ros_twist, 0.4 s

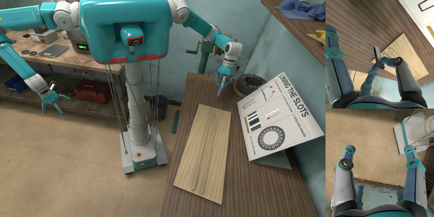R 102 -485 918, -25 2 -97, 87 45 -21, 126, tips 0 -73 123, 72 0 123, 0 72 123, -72 0 123. L 289 489 1036, 20 -15 -97, 59 81 0, 8, tips 0 13 123, 98 0 107, 0 -8 123, -97 0 107. Base. Camera 933 -71 1605, -67 21 -71, 26 96 3

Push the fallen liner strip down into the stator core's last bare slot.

right_twist: {linear: {x: 0.000, y: 0.000, z: 0.000}, angular: {x: 0.00, y: 0.00, z: 0.00}}
right_gripper: {position: 0.126}
right_thumb: {thumb_x: 0.000, thumb_y: 0.000, thumb_z: 0.000}
right_index: {index_x: 0.000, index_y: 0.000, index_z: 0.000}
right_middle: {middle_x: 0.000, middle_y: 0.000, middle_z: 0.000}
right_ring: {ring_x: 0.000, ring_y: 0.000, ring_z: 0.000}
left_twist: {linear: {x: -0.001, y: 0.026, z: 0.013}, angular: {x: -0.06, y: 0.08, z: -0.19}}
left_gripper: {position: 0.007}
left_thumb: {thumb_x: 0.000, thumb_y: -0.003, thumb_z: 0.001}
left_index: {index_x: 0.000, index_y: 0.000, index_z: 0.000}
left_middle: {middle_x: 0.000, middle_y: -0.005, middle_z: 0.001}
left_ring: {ring_x: 0.000, ring_y: 0.000, ring_z: 0.000}
cmd_vel: {linear: {x: 0.005, y: 0.000}, angular: {z: -0.003}}
